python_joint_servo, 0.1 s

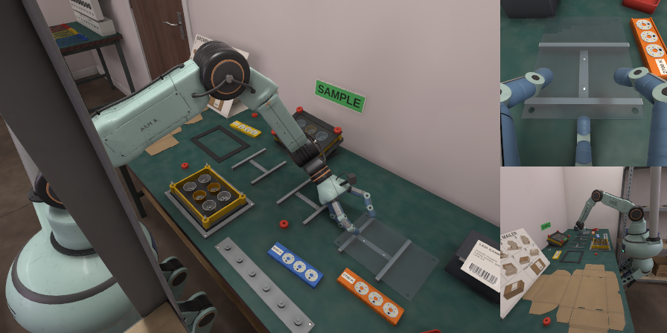R joints 19 51 88 -85 50 -98, 495 -394 51, 1 -84 -54, -86 26 -43, 76, tips 0 -46 146, 40 23 146, -40 23 147. Torso joints 227. Base. Camera -35 -589 694, 48 59 -65, 76 -65 -4
arm.servo_j([0.328, 0.894, 1.532, -1.477, 0.871, -1.717])
arm.gripper.move(0.076)
arm.move_thumb(0.000, -0.046, 0.146)
arm.move_index(0.040, 0.023, 0.146)
arm.move_middle(-0.040, 0.023, 0.147)
torso.move(0.227)
base.move(0.000, 0.000, 0.000)

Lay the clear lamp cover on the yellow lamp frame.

arm.servo_j([0.333, 0.902, 1.523, -1.482, 0.873, -1.718])
arm.gripper.move(0.077)
arm.move_middle(-0.041, 0.024, 0.147)
